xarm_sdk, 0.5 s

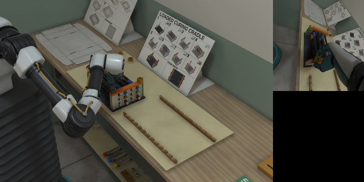R 382 -279 131, 1 0 -100, 70 71 1, 22, tips 14 29 124, 24 66 125, 6 66 124, -10 42 56, -22 41 51. Base. Camera -617 -1262 1138, 62 52 -59, 64 -77 0
arm.set_servo_cartesian([381.9, -278.7, 130.9, 179.7, 0.5, 135.5])
arm.set_gripper_position(198)
arm.move_thumb(14.2, 28.6, 123.9)
arm.move_index(23.6, 65.9, 125.0)
arm.move_middle(6.1, 66.1, 124.5)
arm.move_ring(-10.3, 42.1, 56.0)
arm.move_little(-21.6, 41.3, 51.2)
base.move(0.0, 0.0, 0.0)

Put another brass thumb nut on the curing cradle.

arm.set_servo_cartesian([381.5, -279.3, 134.8, 179.9, 0.3, 135.4])
arm.set_gripper_position(66)
arm.move_thumb(15.4, 40.9, 120.8)
arm.move_index(22.6, 59.1, 123.3)
arm.move_middle(6.0, 60.3, 122.8)
arm.move_ring(-10.6, 42.4, 55.6)
arm.move_little(-21.0, 40.8, 51.6)
base.move(0.1, 0.0, 0.0)
